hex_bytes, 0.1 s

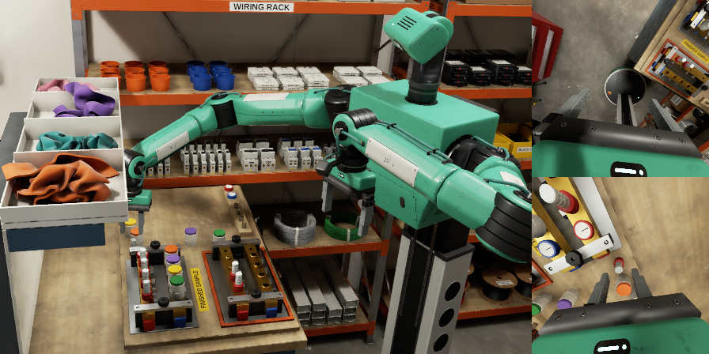R -335 932 1562, -1 100 0, -100 -1 1, 42. L 208 644 1172, 0 100 0, -56 0 83, 110. Base. Camera 1039, 3 43 90, 100 -6 0

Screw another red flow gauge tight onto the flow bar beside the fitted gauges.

8008008008008008009EE800800800800800800000800800800
